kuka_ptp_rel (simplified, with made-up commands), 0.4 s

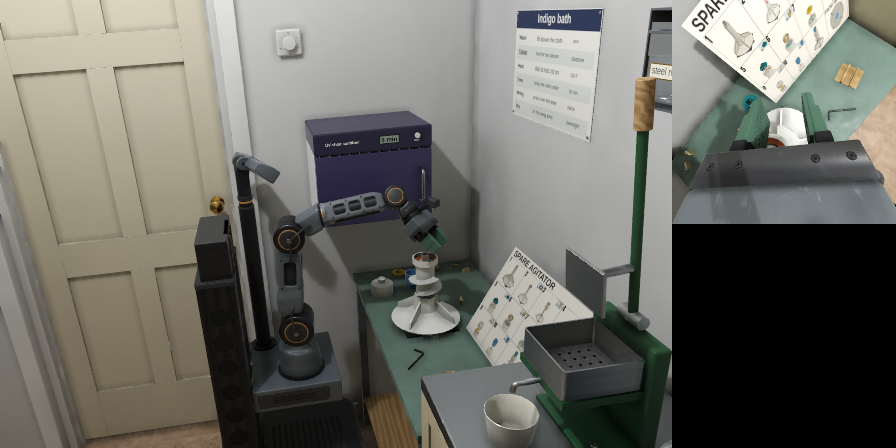R joints 7 -6 86 150 -62 41, 491 -135 302, 54 -51 -67, -68 -73 1, 42. Torso joints 176. Base. Camera 8 -1577 963, 12 93 -36, 99 -15 -6

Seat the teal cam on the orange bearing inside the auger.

PTP_REL {A1 5.43, A2 12.17, A3 -17.81, A4 3.83, A5 -14.93, A6 1.61}
